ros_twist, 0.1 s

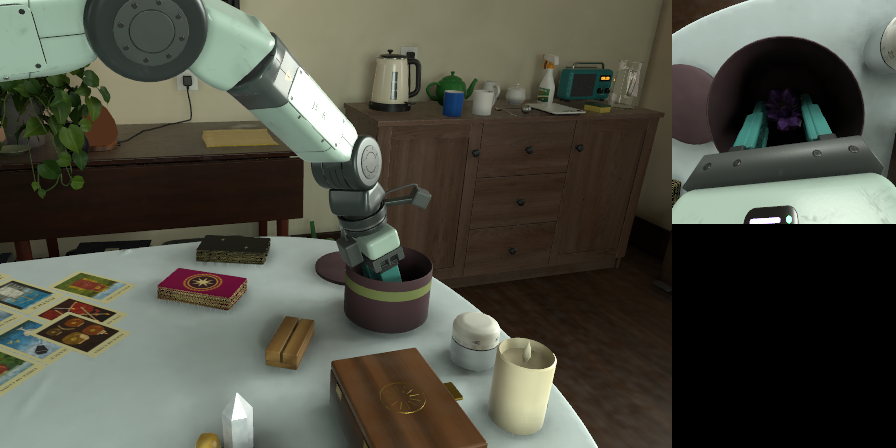R 676 154 42, 34 5 -94, 14 -99 0, 45. Camera 371 -524 446, 29 88 -37, 95 -30 3

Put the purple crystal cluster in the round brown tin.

twist: {linear: {x: 0.002, y: -0.002, z: -0.005}, angular: {x: 0.00, y: 0.00, z: 0.00}}
gripper: {position: 0.035}
